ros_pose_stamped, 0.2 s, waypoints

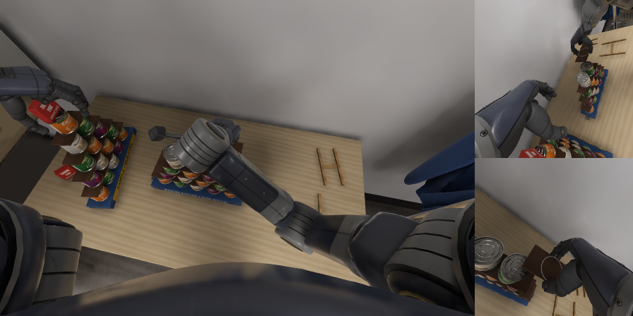R 384 51 307, 0 0 -100, 98 -21 0, 53, tips 15 13 124, 24 81 125, 7 81 125, -10 43 56, -22 42 51. L 373 370 450, 0 0 -100, -63 78 0, 68, tips 15 -5 124, 24 -88 126, 6 -89 125, -10 -40 66, -21 -39 60. Base. Head 0 63. Camera 96 2 812, 45 0 -89, 0 -100 0
right_pose: {position: {x: 0.3845, y: 0.0511, z: 0.3073}, orientation: {x: 0.777, y: 0.629, z: 0.001, w: 0.001}}
right_gripper: {position: 0.0527}
right_thumb: {thumb_x: 0.0154, thumb_y: 0.0129, thumb_z: 0.1245}
right_index: {index_x: 0.0239, index_y: 0.0806, index_z: 0.1253}
right_middle: {middle_x: 0.0066, middle_y: 0.0807, middle_z: 0.1255}
right_ring: {ring_x: -0.0105, ring_y: 0.0433, ring_z: 0.0557}
right_little: {little_x: -0.0220, little_y: 0.0416, little_z: 0.0510}
left_pose: {position: {x: 0.3730, y: 0.3705, z: 0.4497}, orientation: {x: 0.332, y: -0.943, z: 0.002, w: 0.000}}
left_gripper: {position: 0.0682}
left_thumb: {thumb_x: 0.0153, thumb_y: -0.0051, thumb_z: 0.1244}
left_index: {index_x: 0.0236, index_y: -0.0880, index_z: 0.1255}
left_middle: {middle_x: 0.0058, middle_y: -0.0886, middle_z: 0.1254}
left_ring: {ring_x: -0.0100, ring_y: -0.0398, ring_z: 0.0662}
left_little: {little_x: -0.0210, little_y: -0.0386, little_z: 0.0598}
base: {forward: 0.0000, left: 0.0000, turn_left: 0.000}
head: {pan: -0.002, tilt: 1.100}

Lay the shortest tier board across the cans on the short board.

right_pose: {position: {x: 0.3818, y: 0.1013, z: 0.3206}, orientation: {x: 0.777, y: 0.630, z: 0.001, w: 0.000}}
right_gripper: {position: 0.0378}
right_thumb: {thumb_x: 0.0164, thumb_y: 0.0329, thumb_z: 0.1215}
right_index: {index_x: 0.0233, index_y: 0.0701, index_z: 0.1243}
right_middle: {middle_x: 0.0060, middle_y: 0.0702, middle_z: 0.1234}
right_ring: {ring_x: -0.0106, ring_y: 0.0431, ring_z: 0.0555}
right_little: {little_x: -0.0213, little_y: 0.0407, little_z: 0.0515}
left_pose: {position: {x: 0.3730, y: 0.3704, z: 0.4497}, orientation: {x: 0.332, y: -0.943, z: 0.002, w: 0.000}}
left_gripper: {position: 0.0683}
left_thumb: {thumb_x: 0.0152, thumb_y: -0.0048, thumb_z: 0.1244}
left_index: {index_x: 0.0236, index_y: -0.0876, index_z: 0.1256}
left_middle: {middle_x: 0.0058, middle_y: -0.0890, middle_z: 0.1254}
left_ring: {ring_x: -0.0100, ring_y: -0.0398, ring_z: 0.0664}
left_little: {little_x: -0.0206, little_y: -0.0386, little_z: 0.0598}
